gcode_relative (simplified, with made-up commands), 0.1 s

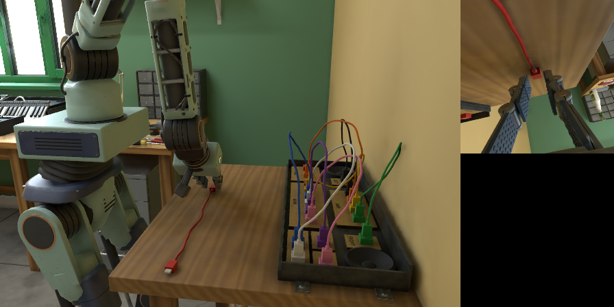R 307 35 34, -1 76 -64, -100 -1 0, 24. Base. Camera 517 -849 384, -17 94 -29, 98 17 -1

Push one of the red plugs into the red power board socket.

G91 G1 X-0.4 Y3.8 Z-3.1
